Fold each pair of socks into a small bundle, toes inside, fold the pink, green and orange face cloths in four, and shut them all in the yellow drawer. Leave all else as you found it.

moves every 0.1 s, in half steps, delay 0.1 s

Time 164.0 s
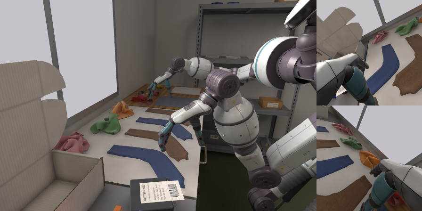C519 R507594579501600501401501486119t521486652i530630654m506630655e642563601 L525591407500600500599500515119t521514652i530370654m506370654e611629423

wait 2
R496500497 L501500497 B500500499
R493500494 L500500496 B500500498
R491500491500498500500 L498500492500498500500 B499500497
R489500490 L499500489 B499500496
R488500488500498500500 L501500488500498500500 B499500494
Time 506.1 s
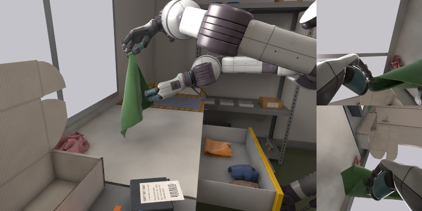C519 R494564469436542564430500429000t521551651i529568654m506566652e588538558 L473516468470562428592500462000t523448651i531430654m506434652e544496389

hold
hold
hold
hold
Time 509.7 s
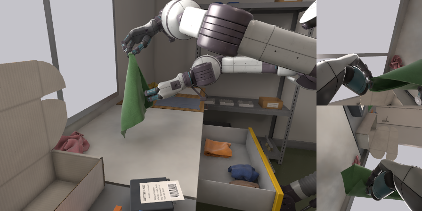C519 R494564469436542564430500429000t521551651i529568654m506566652e588538558 L473516468470562428592500462000t523448651i531430654m506434652e544496389

hold
hold
hold
hold
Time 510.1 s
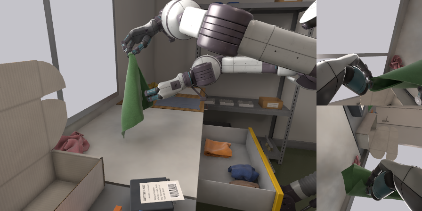C519 R494564469436542564430500429000t521551651i529568654m506566652e588538558 L473516468470562428592500462000t523448651i531430654m506434652e544496389

hold
hold
hold
R504498501 L501500502503506497500
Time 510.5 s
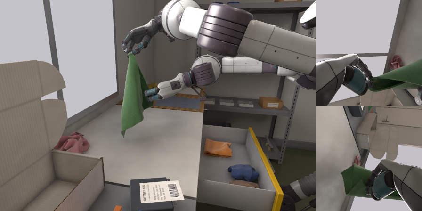C519 R494564469436542564430500429000t521551651i529568654m506566652e588538558 L473516468470562428592500462000t523448651i531430654m506434652e544496389

R509498502498498499500 L499502504509510495500
R515496502495498495500 L500502506515516494500
R518494506494498493500 L500502508518520491500e498510461
R520492505494496493500 L500504508520524488500
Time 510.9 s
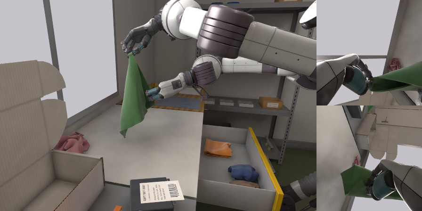C519 R496564469436545562430500428000t521551651i529568654m506566652e589538560 L473516469467568435589500455000t523448651i531430654m506434652e544498384

R520490505492496492500 L498506509520524488500
R520492507491496490500 L498510509519524487500
R519488507491496490500 L497506511519524487500
R520490507491496490500 L496508509517524487500
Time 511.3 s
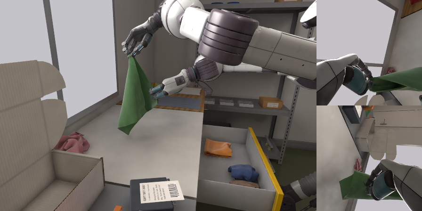C519 R500562470437552558432500426000t521551651i529568654m506566652e592537564 L473518472463578450580499441000t523448651i531430654m506434652e543502376

R520488507491496490500e516486523 L499508511515524488500t501481492
R519486509493494488500 L499510511515524488500
R519486509493494488500 L499512511515524486500
R519486509490494486500 L497512511515524486500
